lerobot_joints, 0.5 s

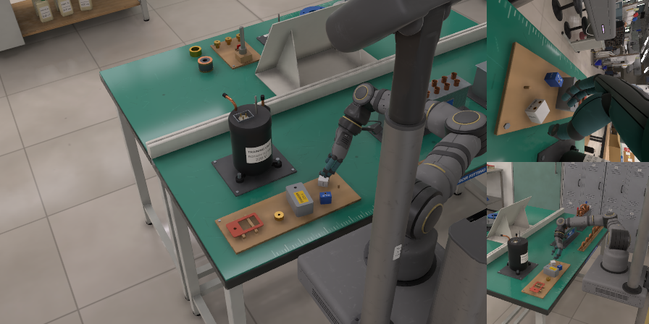R joints 74 87 77 88 -40 80 -143, 451 -74 64, 36 35 -86, -71 71 -1, 42, tips 13 12 105, 20 66 105, 5 66 105. Torso joints 583. Base. Camera -506 585 1099, 69 -30 -66, -45 -89 -7
{"j1.pos": 74.2, "j2.pos": 87.4, "j3.pos": 76.9, "j4.pos": 87.7, "j5.pos": -39.8, "j6.pos": 79.8, "j7.pos": -142.5, "grip.pos": 52, "thumb_x.pos": 12.6, "thumb_y.pos": 11.9, "thumb_z.pos": 104.7, "index_x.pos": 20.5, "index_y.pos": 66.5, "index_z.pos": 105.1, "middle_x.pos": 5.1, "middle_y.pos": 66.3, "middle_z.pos": 105.3, "t1.pos": 582.6, "forward.pos": 0.0, "left.pos": 0.0, "turn_left.pos": 0.0}

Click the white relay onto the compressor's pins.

{"j1.pos": 73.4, "j2.pos": 89.5, "j3.pos": 74.5, "j4.pos": 86.5, "j5.pos": -41.2, "j6.pos": 78.2, "j7.pos": -144.2, "grip.pos": 52, "thumb_x.pos": 12.7, "thumb_y.pos": 11.7, "thumb_z.pos": 104.7, "index_x.pos": 20.4, "index_y.pos": 66.7, "index_z.pos": 105.1, "middle_x.pos": 5.0, "middle_y.pos": 66.2, "middle_z.pos": 105.3, "t1.pos": 582.6, "forward.pos": 0.0, "left.pos": -0.1, "turn_left.pos": 0.0}
